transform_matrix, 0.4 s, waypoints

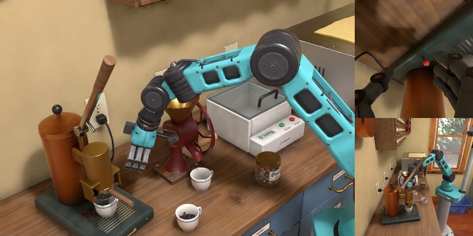R 628 -122 136, 38 -4 -92, -16 98 -11, 50, tips 0 -33 122, 19 31 123, 0 31 123, -19 31 123. Camera 360 812 830, 13 -85 -51, -99 -11 -6
matrix: -0.910 -0.157 0.384 0.628 -0.186 0.982 -0.040 -0.122 -0.371 -0.108 -0.922 0.136; gripper: 0.050; thumb: 0.000 -0.033 0.122; index: 0.019 0.031 0.123; middle: 0.000 0.031 0.123; ring: -0.019 0.031 0.123

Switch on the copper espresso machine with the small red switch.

matrix: -0.909 -0.156 0.386 0.632 -0.186 0.982 -0.041 -0.123 -0.373 -0.109 -0.922 0.131; thumb: 0.000 -0.032 0.122
